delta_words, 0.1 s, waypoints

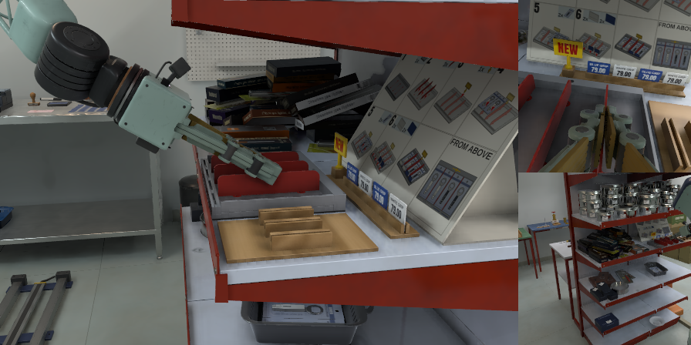R 11 224 754, 84 53 14, 17 -1 -98, 1. Base. Camera 599, 0 29 96, 100 0 0

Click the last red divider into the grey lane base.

R down 9 tipaway 0 close 1 B500500500
